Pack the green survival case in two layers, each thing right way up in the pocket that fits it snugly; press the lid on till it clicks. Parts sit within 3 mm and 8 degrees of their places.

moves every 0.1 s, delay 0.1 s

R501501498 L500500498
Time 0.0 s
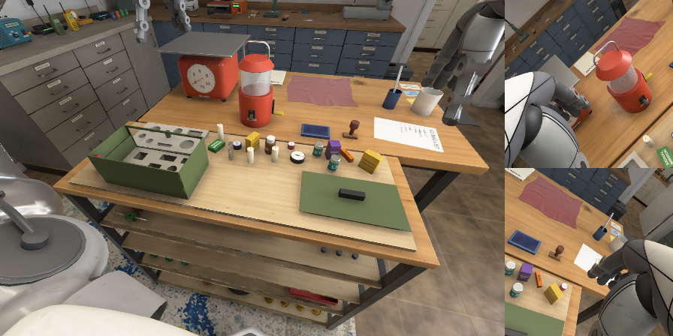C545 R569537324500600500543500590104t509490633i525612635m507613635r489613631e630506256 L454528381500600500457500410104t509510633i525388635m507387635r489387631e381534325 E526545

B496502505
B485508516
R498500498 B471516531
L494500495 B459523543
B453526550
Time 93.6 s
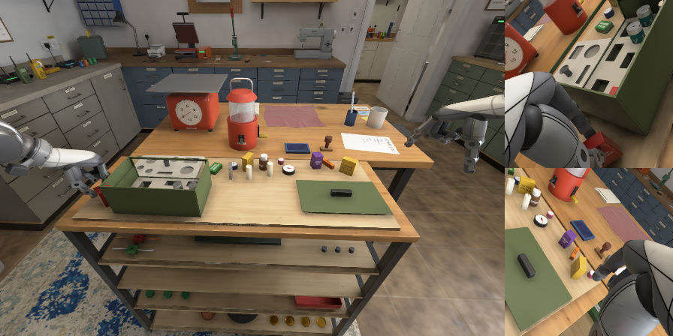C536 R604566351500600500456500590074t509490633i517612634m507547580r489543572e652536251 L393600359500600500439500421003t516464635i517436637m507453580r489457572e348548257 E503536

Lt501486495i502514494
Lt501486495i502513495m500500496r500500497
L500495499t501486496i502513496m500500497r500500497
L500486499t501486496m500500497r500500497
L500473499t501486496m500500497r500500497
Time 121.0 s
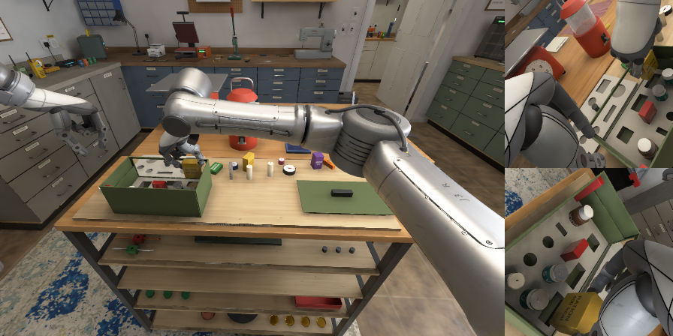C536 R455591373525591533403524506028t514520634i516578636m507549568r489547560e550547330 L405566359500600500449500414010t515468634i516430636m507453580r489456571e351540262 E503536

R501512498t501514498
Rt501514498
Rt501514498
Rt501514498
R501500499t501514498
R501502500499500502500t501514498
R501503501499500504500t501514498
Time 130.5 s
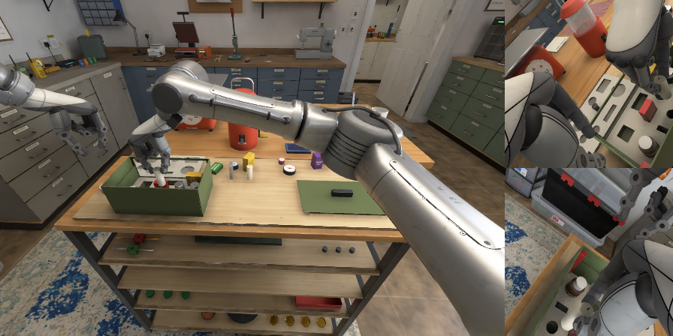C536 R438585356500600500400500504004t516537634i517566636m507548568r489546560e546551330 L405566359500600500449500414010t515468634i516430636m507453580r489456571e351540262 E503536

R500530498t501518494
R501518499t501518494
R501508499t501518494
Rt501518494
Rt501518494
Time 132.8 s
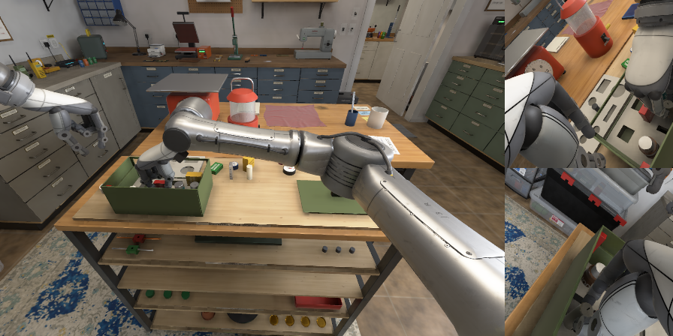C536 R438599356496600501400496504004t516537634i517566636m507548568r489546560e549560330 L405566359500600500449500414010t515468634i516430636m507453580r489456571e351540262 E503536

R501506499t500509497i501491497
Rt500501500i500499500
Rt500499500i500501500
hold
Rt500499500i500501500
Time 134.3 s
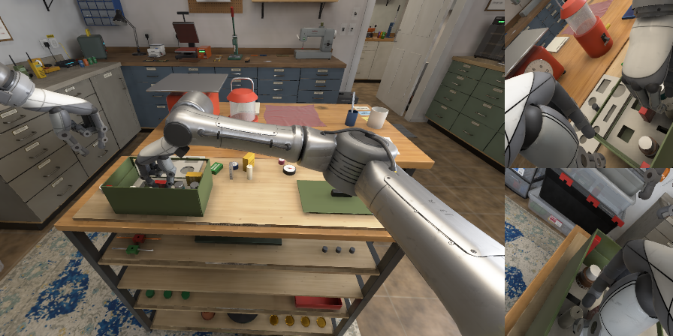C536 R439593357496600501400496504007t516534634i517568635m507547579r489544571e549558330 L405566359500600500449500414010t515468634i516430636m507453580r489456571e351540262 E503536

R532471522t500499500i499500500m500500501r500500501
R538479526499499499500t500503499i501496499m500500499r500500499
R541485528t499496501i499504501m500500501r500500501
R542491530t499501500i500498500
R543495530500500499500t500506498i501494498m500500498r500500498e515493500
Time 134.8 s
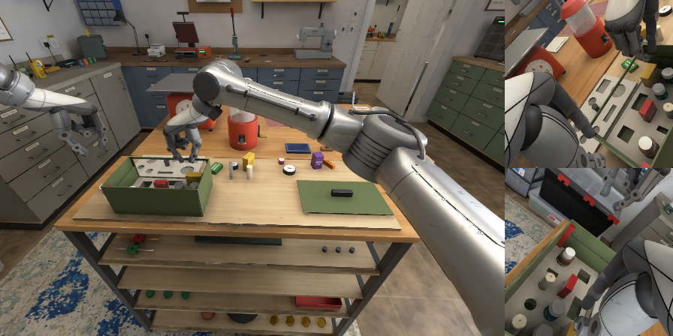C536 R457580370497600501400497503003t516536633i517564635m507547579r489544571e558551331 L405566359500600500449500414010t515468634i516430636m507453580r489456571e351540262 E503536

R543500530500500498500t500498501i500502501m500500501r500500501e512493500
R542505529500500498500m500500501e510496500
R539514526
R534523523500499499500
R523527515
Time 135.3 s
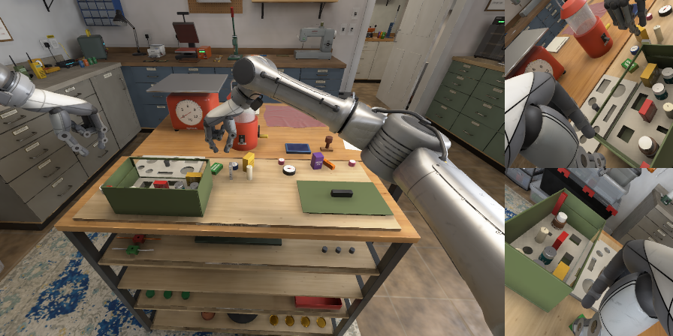C536 R480585387499600500400499503006t516534634i517566636m507547580r489544572e568553330 L404566359500600500449500414010t515468634i516430636m507453580r489456571e351539262 E503536

R510526506500500499500
R503519500
hold
hold
hold
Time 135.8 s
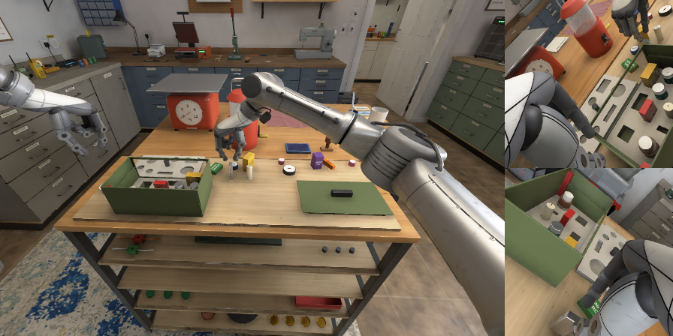C536 R482593389500600500400500502006t516534634i517566636m507547580r489544572e569558330 L404566358500600500449500414010t515468634i516430636m507453580r489456571e351539262 E503536

R501501499
hold
hold
R500501499
hold
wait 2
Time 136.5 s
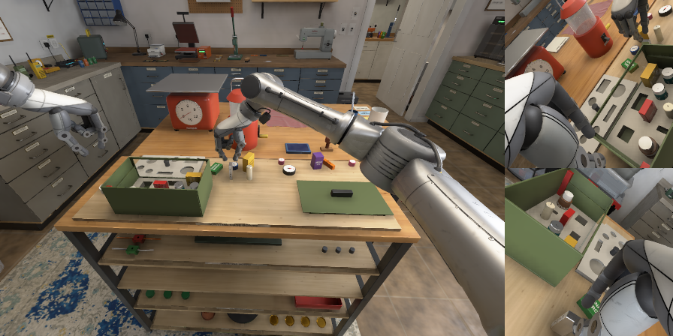C536 R482593389500600500400500503006t516534634i517566636m507547580r489544572e568558330 L404566358500600500449500414010t515468634i516430636m507453580r489456571e351539262 E503536

R501505498
R501509498
R501512498
R501512498
R501511499
R501510499
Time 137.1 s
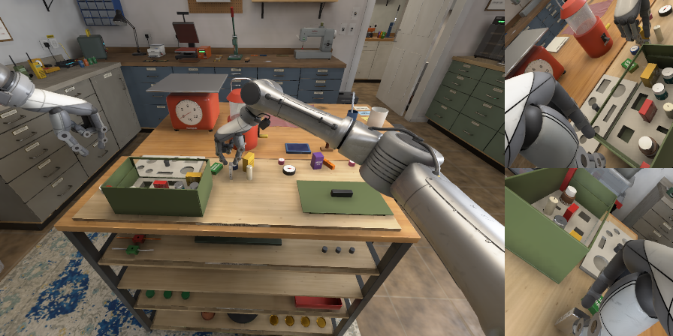C536 R482597389500600500400500503006t516534634i517566636m507547580r489544572e569560330 L404566358500600500449500414010t515468634i516430636m507453580r489456571e351539262 E503536

hold
hold
R501500499
Rt501504500i500496500
Rt501505500i500494500
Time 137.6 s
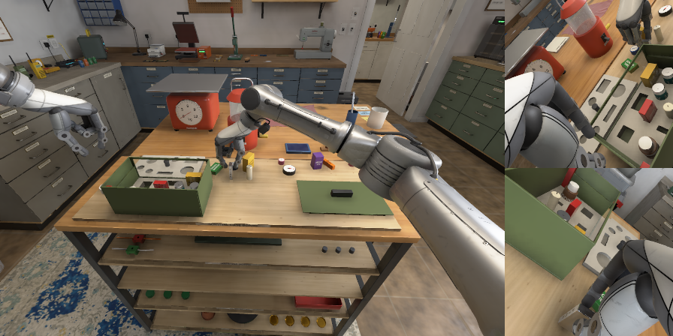C536 R482600389500600500400500503006t516534634i517566636m507547580r489544572e569562330 L404566358500600500449500414010t515468634i516430636m507453580r489456571e351539262 E503536

Rt501505500
Rt501505500i501494500
Rt500502499i501496499
Rt501507498i502491497m500500498r500500498
Rt501512496i502487495m500500496r500500497
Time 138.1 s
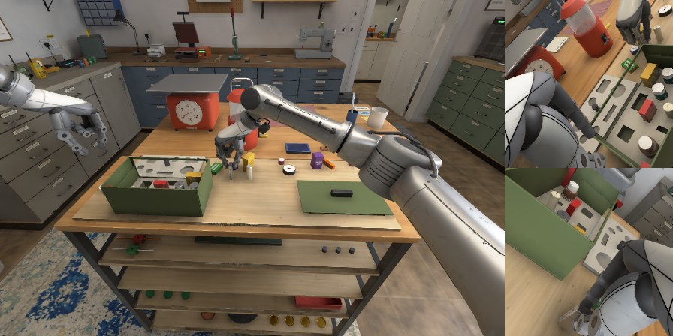C536 R482600389500600500400500503000t516538635i518561636m507547580r489544572e569562330 L404566358500600500449500414010t515468634i516430636m507453580r489456571e351539262 E503536

Rt501514495i502488495r500500497
R501495498t502515495i502487495m500500497r500500497
R501485498t501514495m500500497r500500497
R501472499t501513496i502486495m500500497r500500497
R500460498t501513496m500500497r500500497e492472502
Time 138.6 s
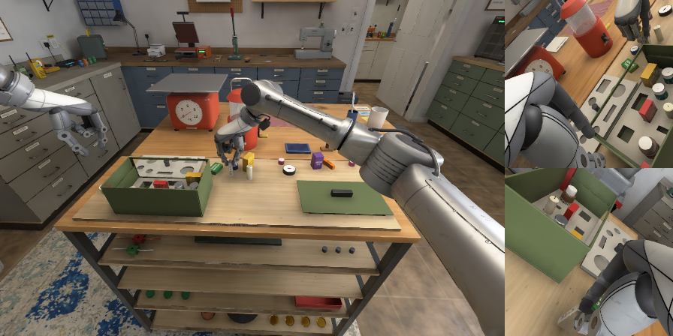C536 R482596389500600500400500503000t517539634i518560636m507547575r489544567e569561330 L404566358500600500449500414010t515468634i516430636m507453580r489456571e351539262 E503536

R494453494t501513496m500500497r500501497e488467502
R484453488e483468501
R472461481t501513496m500500497r500501497e478473500
R463471476
R458481473t501513496m500501497r500501498
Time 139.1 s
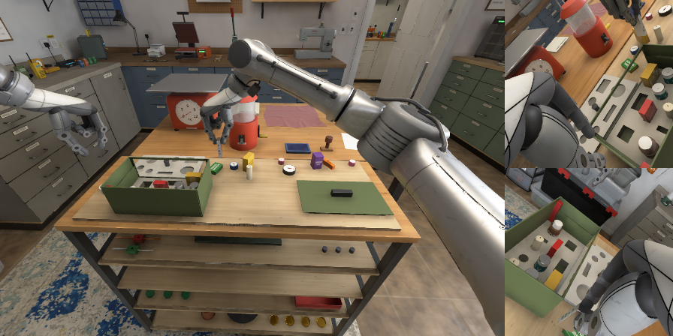C536 R473574384500600500400500503000t517539634i518560636m507548570r489545562e564547330 L404566358500600500449500414010t515468634i516430636m507453580r489456571e351539262 E503536

R456489472
R455495471
R454501470
R455507471500501501500e469496497
R456512472
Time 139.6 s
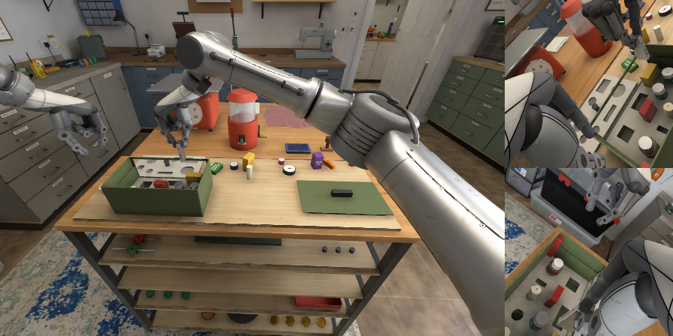C536 R449570369500600500400500503000t517539634i518560636m507549568r489546561e550543330 L405566359500600500449500414010t515468634i516430636m507453580r489456571e351540262 E503536

R458519473
R462528475
R471535480
R482538486
R491534493
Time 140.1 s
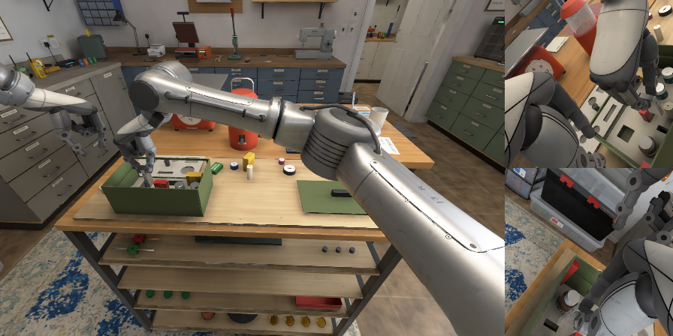C536 R429585357500600500400500503000t517539634i518560636m507549568r489546561e536550328 L405566359500600500449500414010t515468634i516430636m507453580r489456571e351540262 E503536

R498526497e496509500
R501516498e498505500
R501507498501501500500
hold
R501499499
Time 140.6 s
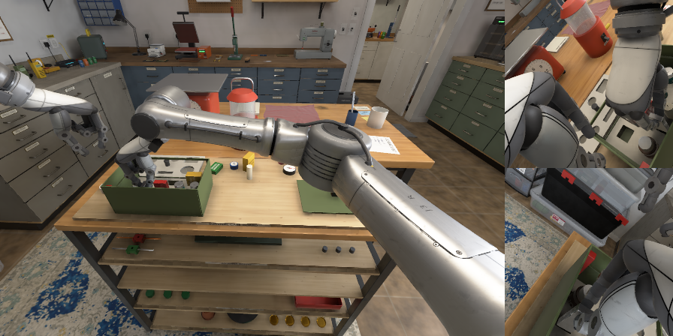C536 R428593356500600500400500504000t517539634i518560636m507549568r489546561e536553328 L405566359500600500449500414010t515468634i516430636m507453580r489456571e351540262 E503536

hold
hold
hold
R502499499
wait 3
R501502499500502502500
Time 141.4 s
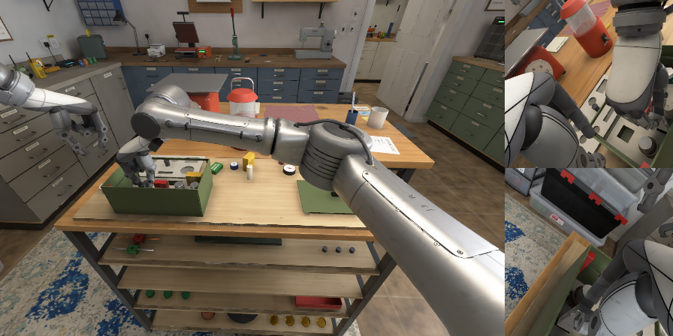C536 R428593357500600500400500504000t517539634i518560636m507549568r489546561e536553328 L405566359500600500449500414010t515468634i516430636m507453580r489456571e351540262 E503536

R501503499500504503500
R501504499
R501504499501501501500
R501504499
R501504499
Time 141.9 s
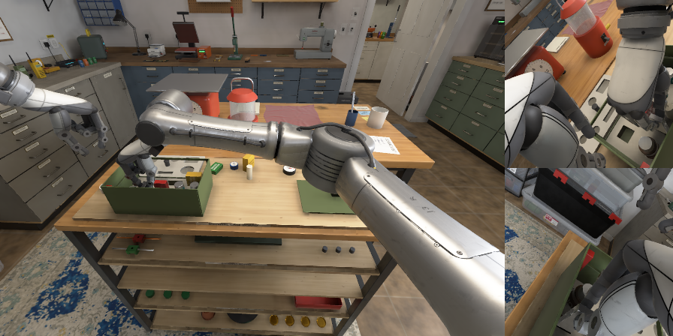C536 R428594357497600501400497508000t517539634i518560636m507549568r489546561e538555328 L405566359500600500449500414010t515468634i516430636m507453580r489456571e351540262 E503536

R501504499
R501503498
R501502499
hold
hold
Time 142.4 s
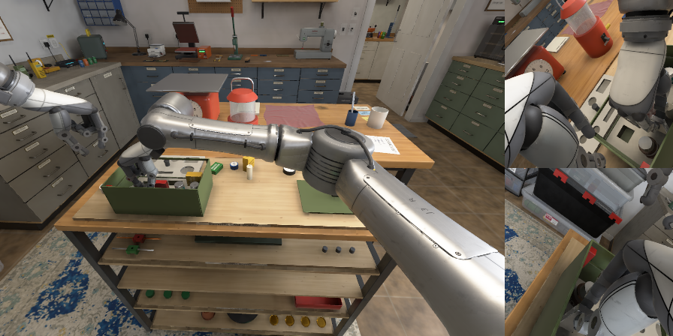C536 R428596357497600501400497508000t517539634i518560636m507549568r489546561e538556328 L405566359500600500449500414010t515468634i516430636m507453580r489456571e351540262 E503536

hold
R501503498
R501507498
R501508499
R501507499t502510497i501490497r500501499
Rt501504499i501497499r500501500
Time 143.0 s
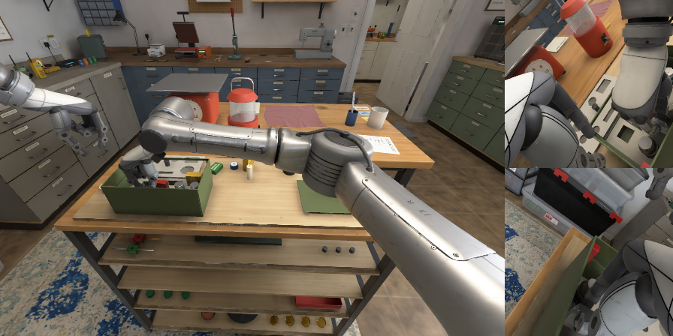C536 R428598357497600501400497508000t517539634i518560636m507549568r489546561e538557328 L405566359500600500449500414010t515468634i516430636m507453580r489456571e351540262 E503536

Rt500499500i501500500r500499500
Ri500501500r500499501
Rt500499500
Rt500499500i499501500
Rt500497499i500503499
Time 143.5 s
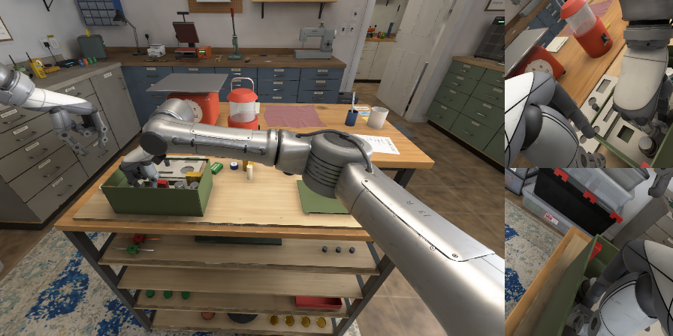C536 R428599357497600501400497508002t516537634i517562636m507548568r489546561e538558328 L405566359500600500449500414010t515468634i516430636m507453580r489456571e351540262 E503536

Rt500496499i500504499
Rt500497500m500500502r500500501
Rt500500501i499503500m500501504r500498505
R501499499m500500505r500498507
R501490499t500501500m500499508r500498507
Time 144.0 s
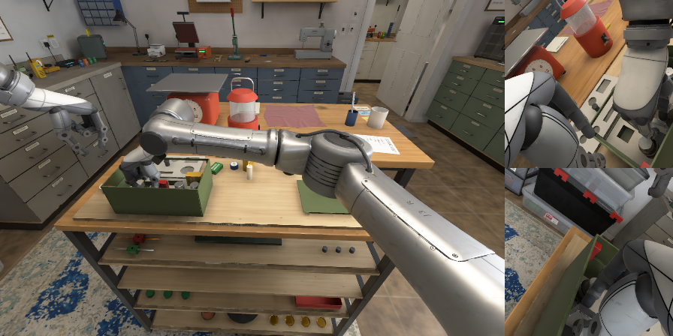C536 R428599357497600501400497508008t516534634i517567635m507549571r489544564e538558328 L405566359500600500449500414010t515468634i516430636m507453580r489456571e351540262 E503536

R503479499t500498500i500502500r500500505
R512469503499502500500t499495500i499504500m500500503r500500503
R523465509498505500500m499500502e514475503
R536471515497507500500
R546481519497508500500i500501500m500500502
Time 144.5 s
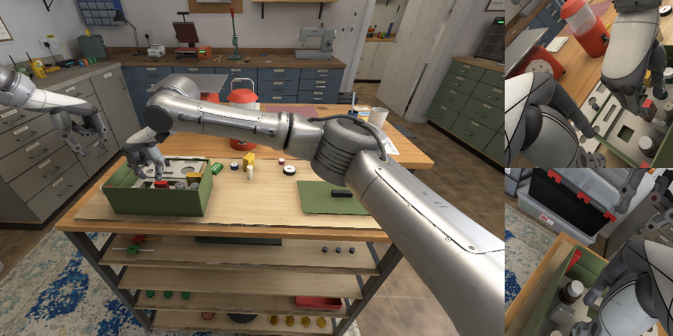C536 R434586359497600499401497513013t515530635i516571635m507548578r489543571e542552329 L405567359500600500449500414010t515468634i516430636m507453580r489456571e351540262 E503536

R551491521496509500500m500500502
R552493523496510500500m500499501
R552497523496510500500
R552499522496510500500e536499498
R552502522496510500500e534499497
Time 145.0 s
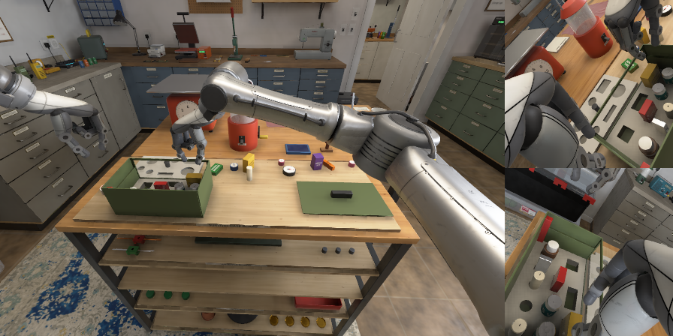C536 R463581373495600493405498532013t515530634i516571635m507547580r489543571e567550330 L405566359500600500449500414010t515468634i516430636m507453580r489456571e351540262 E503536

R552504522496509500500e532501496
R552507522497509501500e532504495
R551512521497510501500e531506494
R548517521497510501500
R543522518497508501500
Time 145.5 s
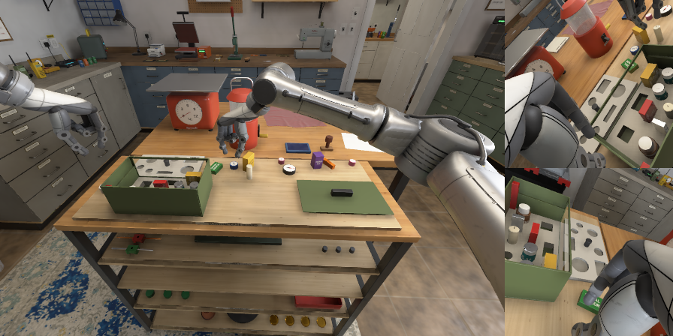C536 R487584383492599488411499546013t515530634i516571635m507547580r489543571e582552328 L404566359500600500449500414010t515468634i516430636m507453580r489456571e351540262 E503536

R530524512497506500500
R516521507498504500500
R506513502
hold
hold
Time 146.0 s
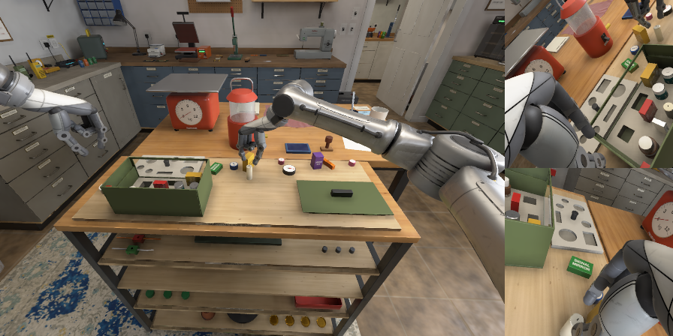C536 R497594388490598485415500553013t515530634i516571635m507547580r489543571e590559325 L404566358500600500449500414010t515468634i516430636m507453580r489456571e351539262 E503536

hold
R501505498
R501510498
R501513499
R501513499
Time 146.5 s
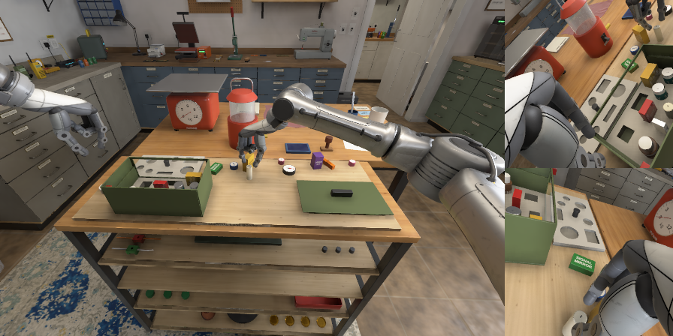C536 R497596388490598485415500553013t515530634i516571635m507547580r489543571e590560325 L404566359500600500449500414010t515468634i516430636m507453580r489456571e351539262 E503536

R501512499
R500510499
R500506499
hold
hold
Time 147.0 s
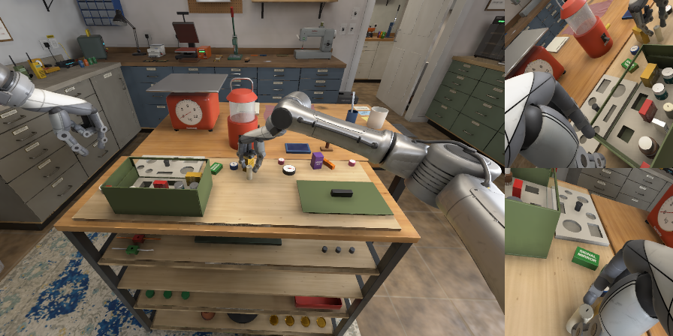C536 R497601388490598485415500553013t515530634i516571635m507547580r489543571e590563325 L404566359500600500449500414010t515468634i516430636m507453580r489456571e351539262 E503536

Rt501503500i500499500
Rt501506500i500496500
Ri500496500
Rt501505500i500495500
Rt501505500i501495500
Rt500504499i500496499
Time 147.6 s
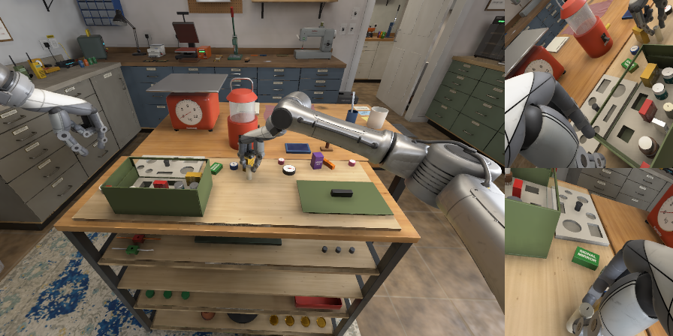C536 R497601388490598485415500553006t516535635i516568636m507547580r489543571e590563325 L404566359500600500449500414010t515468634i516430636m507453580r489456571e351539262 E503536

Rt501511496i502490496m500500497r500500498
Rt501517494i502484494r500500497
R501499499t502517494m500500496r500500497
R501491499t501517495i502484495m500500497r500500497
R501480498t502517495m500500497r500500497
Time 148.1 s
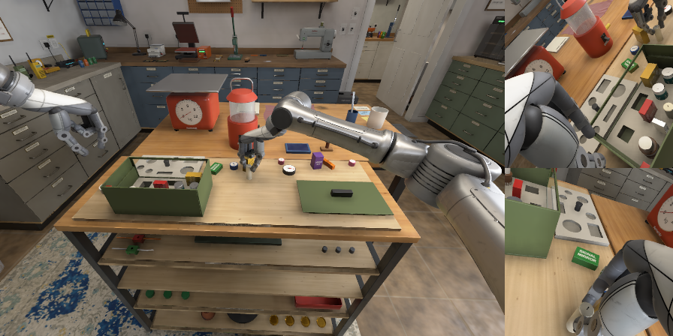C536 R497601388490598485415500553004t516537634i517566635m507547576r489543568e590563325 L404566359500600500449500414010t515468634i516430636m507453580r489456571e351539262 E503536

R497468496t502516494m500500497r500500497e495477503
R492461492t501516494i503484494m500500497r500501497
R483458487t501516494m500500497r500501497
R475461482t501516494m500500497r500501497
R468466478t501517495m500500497
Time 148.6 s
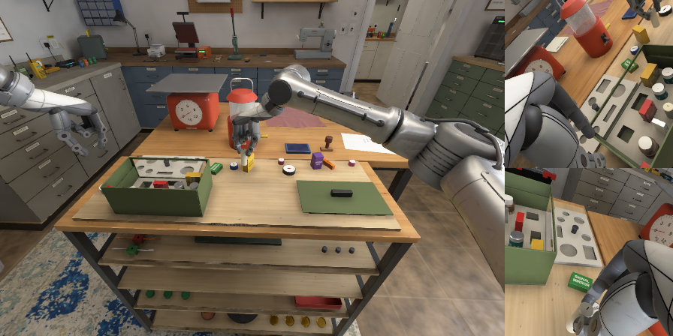C536 R492583385490598485415500553004t516536634i517566635m507547572r489544563e588553326 L404566358500600500449500414010t515468634i516430636m507453580r489456571e350539262 E503536

R464473475t501517495m500500497r500501498
R461480473t501517495m500501498
R459486472t501517494r500502499e474484504
R458493471t501517494m500501499
R458500471t501517494
